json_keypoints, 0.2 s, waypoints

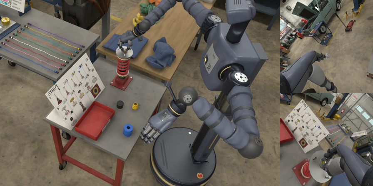R 537 -349 316, 0 0 -100, 99 -14 0, 9, tips 14 35 123, 24 56 124, 5 62 125, -10 43 56, -22 42 51. L 470 431 551, 0 0 -100, -91 -42 0, 96, tips 15 12 123, 21 -106 124, 4 -106 125, -13 -107 122, -28 -104 102. Base. Camera 694 1038 1512, -14 -64 -76, -99 8 11
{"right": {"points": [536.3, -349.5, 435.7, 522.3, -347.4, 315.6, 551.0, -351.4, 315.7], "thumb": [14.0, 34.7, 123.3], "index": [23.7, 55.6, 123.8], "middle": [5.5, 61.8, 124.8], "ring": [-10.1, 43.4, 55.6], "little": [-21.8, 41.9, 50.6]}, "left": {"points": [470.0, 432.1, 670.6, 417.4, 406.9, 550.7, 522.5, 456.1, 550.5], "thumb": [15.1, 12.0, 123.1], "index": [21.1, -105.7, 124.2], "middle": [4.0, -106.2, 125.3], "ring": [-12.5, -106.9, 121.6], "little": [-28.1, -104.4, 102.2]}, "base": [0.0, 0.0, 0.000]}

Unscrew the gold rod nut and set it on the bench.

{"right": {"points": [537.6, -354.6, 434.5, 526.9, -354.9, 314.6, 546.9, -354.1, 314.5], "thumb": [11.0, 58.7, 113.3], "index": [21.7, 49.6, 121.8], "middle": [5.5, 46.8, 117.8], "ring": [-10.2, 43.7, 55.5], "little": [-21.4, 41.9, 50.6]}, "left": {"points": [469.8, 430.0, 671.3, 417.2, 405.0, 551.4, 522.3, 454.2, 551.2]}, "base": [0.1, 0.0, 0.000]}
